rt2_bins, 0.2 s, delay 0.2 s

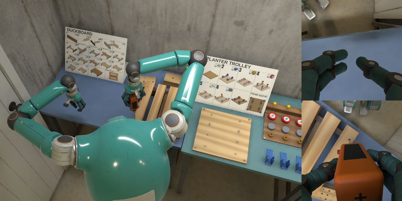R 285 -105 264, -4 6 -100, -13 99 6, 35, tips 0 -23 143, 12 29 147, -12 29 147. L 421 201 132, 2 0 -100, 66 76 1, 13, tips 0 15 146, 12 -14 147, -12 -14 147. Base. Camera -590 17 1483, 57 -14 -81, -24 -97 -1

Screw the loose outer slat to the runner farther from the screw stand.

0 128 128 125 128 128 128 214 128 128 128 128 128 128 128 128 128 128 128 128 128 128 128 229 128 128 128 128 128 128 128 128 128 128 128 128
